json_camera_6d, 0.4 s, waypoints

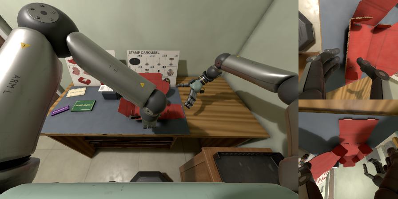R 214 -24 676, -68 58 45, 14 71 -69, 126, tips 0 -98 129, 23 95 133, 0 96 133, -23 95 133. L -1 107 582, -2 28 96, -4 -96 28, 42, tips 0 31 145, 23 -30 147, 0 -29 147, -23 -29 147. Base. Head 0 48. Camera 611, 0 -67 -74
{"right": {"position": [0.214, -0.024, 0.676], "rotation": [0.717, 0.407, 0.565, 0.142, 0.709, -0.691], "gripper": 0.126, "thumb": [0.000, -0.098, 0.129], "index": [0.023, 0.095, 0.133], "middle": [0.000, 0.096, 0.133], "ring": [-0.023, 0.095, 0.133]}, "left": {"position": [-0.001, 0.107, 0.582], "rotation": [-0.999, 0.032, -0.030, -0.039, -0.961, 0.275], "gripper": 0.042, "thumb": [0.000, 0.031, 0.145], "index": [0.023, -0.030, 0.147], "middle": [0.000, -0.029, 0.147], "ring": [-0.023, -0.029, 0.147]}, "base": [0.000, 0.000, 0.000], "head": [0.000, 0.838]}

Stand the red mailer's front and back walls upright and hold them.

{"right": {"position": [0.187, -0.002, 0.732], "rotation": [0.614, 0.413, 0.672, 0.300, 0.666, -0.683], "gripper": 0.126, "thumb": [0.000, -0.086, 0.139], "index": [0.023, 0.083, 0.141], "middle": [0.000, 0.083, 0.142], "ring": [-0.023, 0.084, 0.141]}, "left": {"position": [-0.005, 0.116, 0.615], "rotation": [-0.999, 0.027, -0.025, -0.032, -0.962, 0.270], "gripper": 0.033, "thumb": [0.000, 0.028, 0.145], "index": [0.023, -0.026, 0.147], "middle": [0.000, -0.025, 0.147], "ring": [-0.023, -0.025, 0.147]}, "base": [0.000, 0.000, 0.000], "head": [-0.001, 0.838]}
